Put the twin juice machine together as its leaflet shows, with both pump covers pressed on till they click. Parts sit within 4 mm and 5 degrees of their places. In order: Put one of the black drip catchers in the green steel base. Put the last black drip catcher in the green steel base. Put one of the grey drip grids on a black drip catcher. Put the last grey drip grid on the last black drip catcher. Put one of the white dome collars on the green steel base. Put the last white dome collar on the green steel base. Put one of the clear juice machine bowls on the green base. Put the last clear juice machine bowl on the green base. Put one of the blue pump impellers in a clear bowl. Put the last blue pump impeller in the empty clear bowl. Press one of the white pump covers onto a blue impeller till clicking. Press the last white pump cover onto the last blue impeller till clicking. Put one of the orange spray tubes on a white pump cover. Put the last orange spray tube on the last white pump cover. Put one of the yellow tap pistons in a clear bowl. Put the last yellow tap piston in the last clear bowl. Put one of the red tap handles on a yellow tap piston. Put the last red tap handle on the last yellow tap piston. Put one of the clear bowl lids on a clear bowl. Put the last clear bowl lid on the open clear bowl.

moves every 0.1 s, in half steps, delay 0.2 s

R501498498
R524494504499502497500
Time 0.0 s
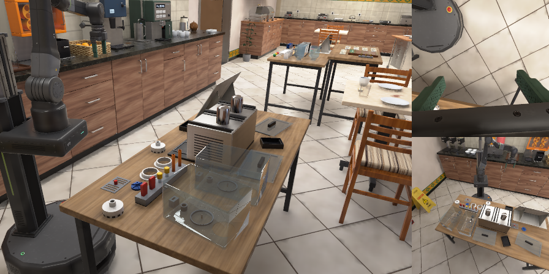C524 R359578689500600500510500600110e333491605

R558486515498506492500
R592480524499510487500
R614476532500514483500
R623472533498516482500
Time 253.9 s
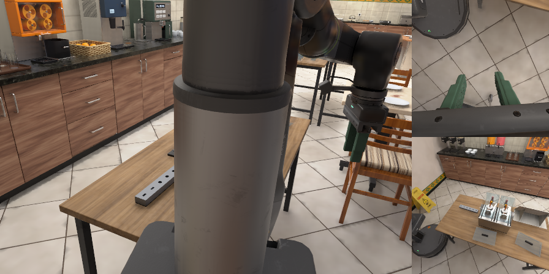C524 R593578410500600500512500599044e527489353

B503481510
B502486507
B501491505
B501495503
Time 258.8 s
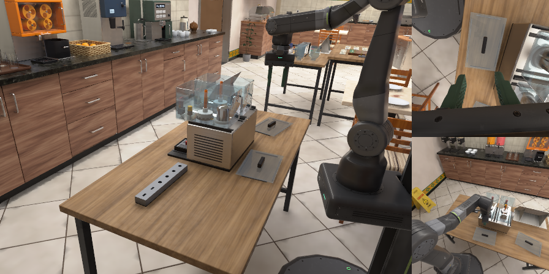C524 R575578561500600500401500512044e632489497

B507474526
B505479521
B504484517
B503488512
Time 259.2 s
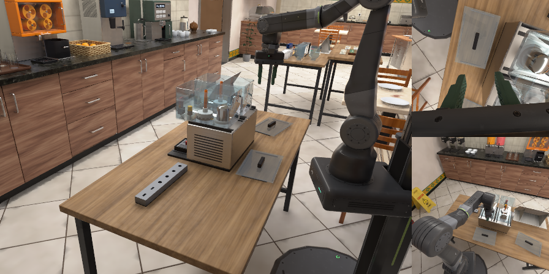C524 R567578567500600500400500504044e630489507

B502493507
hold
hold
hold
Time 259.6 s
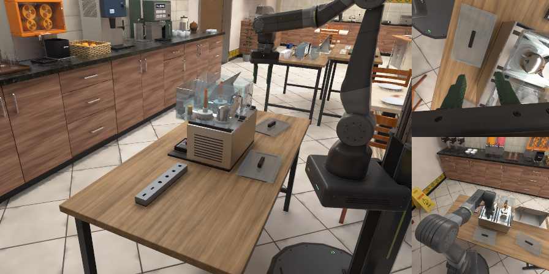C524 R564578568500600500400500500044e629489510

hold
R504536498500504500500
R508578496500510500500
R512606493500514500500
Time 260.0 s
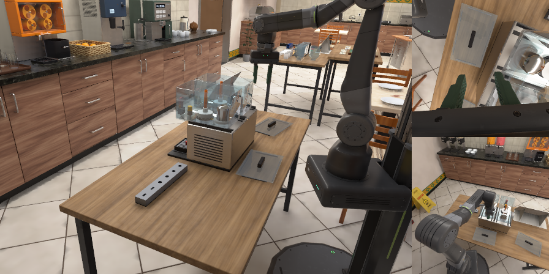C524 R564579568500600500400500501044e629489510

R515618493500516500500
R515626493500516500500
R515628493502516501500
R515628493502516501500
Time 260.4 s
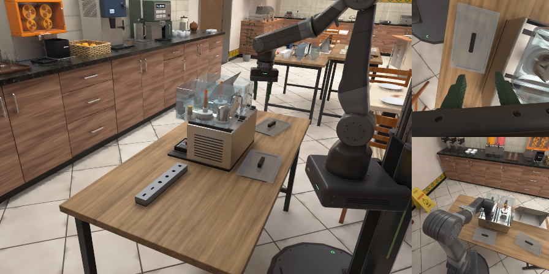C524 R567603567500600499401500511044e619491516

R515626493500516500500
R513626492500518500500
R513626492502518501500
R515624493502516501500
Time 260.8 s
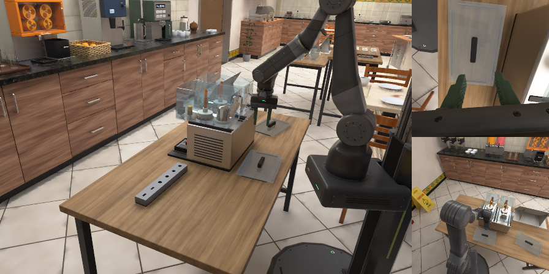C524 R570631566501600499403501524044e602498527

R515616493502514501500
R512594493500512500500
R509568494500508500500
R504534498502504501500
